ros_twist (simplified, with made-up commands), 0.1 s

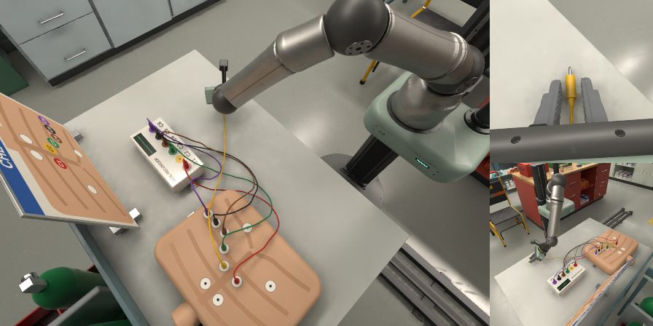R 375 -495 19, -41 -62 -67, -83 56 0, 21. Camera 766 24 741, -32 -32 -89, -74 67 2

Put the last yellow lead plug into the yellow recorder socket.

twist: {linear: {x: -0.006, y: 0.002, z: -0.011}, angular: {x: 0.00, y: 0.00, z: 0.00}}
gripper: {position: 0.021}
